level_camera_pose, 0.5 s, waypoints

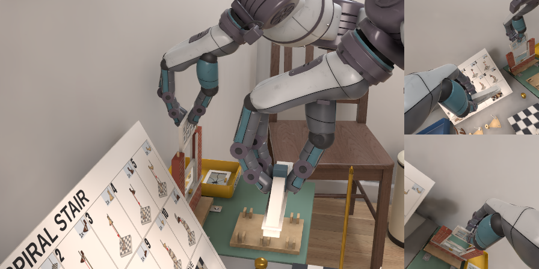R -24 364 1022, -5 99 9, -97 -7 23, 1, tips 22 47 152, 34 68 155, 9 68 154. L 97 318 671, -7 100 2, 97 7 -22, 11, tips 22 -41 153, 33 -72 155, 10 -73 155. Camera 1336, 0 37 93, 100 -1 0
R494591505495599509403493523001t500500500i500500500m500500500 L524579418493600502597507478011t500500500i500500500m500500500

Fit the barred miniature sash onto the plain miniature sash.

R494592505495599509403493523000t501512496i499493497m499494497 L524579418493600502597507478000t500485496i499506497m499508497
